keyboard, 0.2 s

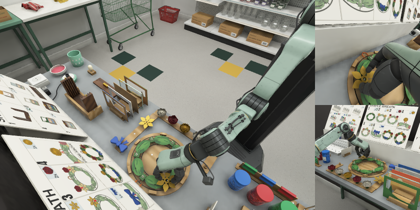R 43 666 195, -4 98 -20, -98 0 19, 19, tips 20 31 148, 20 84 149, 8 54 76, -14 52 68. Camera 711, 1 76 65, 100 -1 0

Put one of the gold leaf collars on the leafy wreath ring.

> f2 x15
